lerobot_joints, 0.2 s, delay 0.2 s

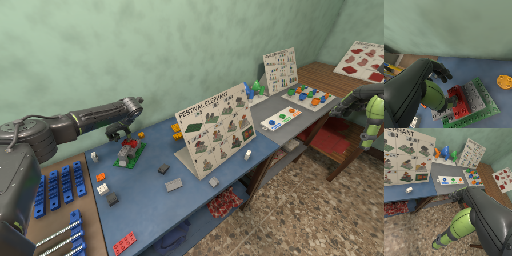R joints 92 67 -56 114 -101 97 -138, 451 -308 356, -1 0 -100, 100 1 -1, 96, tips 15 -12 123, 21 106 124, 4 106 125, -13 107 122, -28 104 102. L joints 84 43 -98 67 57 -93 118, 569 422 82, 0 0 -100, 0 -100 0, 39, tips 15 -20 124, 23 -74 125, 6 -74 125, -10 -40 66, -21 -39 59. Torso joints 398. Base. Camera 106 14 596, 75 13 -65, 17 -99 0
{"right_j1.pos": 91.7, "right_j2.pos": 66.9, "right_j3.pos": -55.5, "right_j4.pos": 113.7, "right_j5.pos": -101.3, "right_j6.pos": 96.6, "right_j7.pos": -138.2, "right_grip.pos": 100, "right_thumb_x.pos": 15.0, "right_thumb_y.pos": -12.0, "right_thumb_z.pos": 123.1, "right_index_x.pos": 21.1, "right_index_y.pos": 105.7, "right_index_z.pos": 124.2, "right_middle_x.pos": 4.0, "right_middle_y.pos": 106.3, "right_middle_z.pos": 125.3, "right_ring_x.pos": -12.5, "right_ring_y.pos": 106.7, "right_ring_z.pos": 121.6, "right_little_x.pos": -28.2, "right_little_y.pos": 104.4, "right_little_z.pos": 102.2, "left_j1.pos": 83.6, "left_j2.pos": 42.6, "left_j3.pos": -98.1, "left_j4.pos": 67.0, "left_j5.pos": 57.4, "left_j6.pos": -93.4, "left_j7.pos": 117.8, "left_grip.pos": 41, "left_thumb_x.pos": 15.2, "left_thumb_y.pos": -19.9, "left_thumb_z.pos": 124.0, "left_index_x.pos": 23.4, "left_index_y.pos": -73.8, "left_index_z.pos": 125.2, "left_middle_x.pos": 6.5, "left_middle_y.pos": -74.0, "left_middle_z.pos": 124.7, "left_ring_x.pos": -9.8, "left_ring_y.pos": -39.9, "left_ring_z.pos": 65.6, "left_little_x.pos": -21.3, "left_little_y.pos": -39.2, "left_little_z.pos": 59.4, "t1.pos": 398.1, "forward.pos": 0.0, "left.pos": 0.0, "turn_left.pos": 0.0}

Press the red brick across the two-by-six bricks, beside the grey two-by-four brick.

{"right_j1.pos": 91.6, "right_j2.pos": 66.4, "right_j3.pos": -55.7, "right_j4.pos": 113.3, "right_j5.pos": -101.6, "right_j6.pos": 96.6, "right_j7.pos": -138.3, "right_grip.pos": 100, "right_thumb_x.pos": 14.9, "right_thumb_y.pos": -12.0, "right_thumb_z.pos": 123.1, "right_index_x.pos": 21.1, "right_index_y.pos": 105.6, "right_index_z.pos": 124.3, "right_middle_x.pos": 3.9, "right_middle_y.pos": 106.3, "right_middle_z.pos": 125.3, "right_ring_x.pos": -12.6, "right_ring_y.pos": 106.7, "right_ring_z.pos": 121.6, "right_little_x.pos": -28.2, "right_little_y.pos": 104.3, "right_little_z.pos": 102.2, "left_j1.pos": 81.2, "left_j2.pos": 41.4, "left_j3.pos": -98.1, "left_j4.pos": 64.6, "left_j5.pos": 56.7, "left_j6.pos": -91.2, "left_j7.pos": 118.1, "left_grip.pos": 43, "left_thumb_x.pos": 15.3, "left_thumb_y.pos": -18.7, "left_thumb_z.pos": 123.9, "left_index_x.pos": 23.4, "left_index_y.pos": -74.6, "left_index_z.pos": 125.1, "left_middle_x.pos": 6.4, "left_middle_y.pos": -74.6, "left_middle_z.pos": 124.6, "left_ring_x.pos": -9.8, "left_ring_y.pos": -39.9, "left_ring_z.pos": 65.9, "left_little_x.pos": -21.0, "left_little_y.pos": -39.3, "left_little_z.pos": 59.7, "t1.pos": 397.9, "forward.pos": -0.1, "left.pos": 0.0, "turn_left.pos": 0.0}
